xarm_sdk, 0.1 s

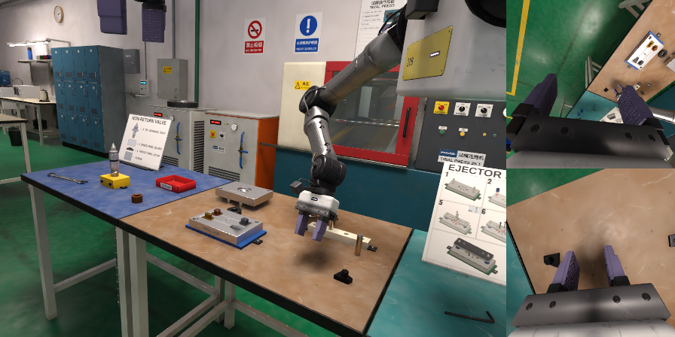R 248 -125 88, 21 42 -88, 86 -51 -4, 40. L 568 133 522, 4 -5 -100, -8 -100 4, 94. Base. Camera 289 629 439, 15 -96 -24, -98 -16 6
right.set_servo_cartesian([248.4, -125.1, 88.2, -177.4, -27.9, 58.1])
right.set_gripper_position(362)
left.set_servo_cartesian([568.0, 132.5, 521.7, 177.6, -2.4, -4.6])
left.set_gripper_position(850)
base.move(0.0, 0.0, 0.0)

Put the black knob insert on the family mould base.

right.set_servo_cartesian([195.0, -101.8, 88.2, -178.0, -32.8, 72.3])
left.set_servo_cartesian([568.2, 132.5, 521.8, 177.6, -2.5, -4.6])
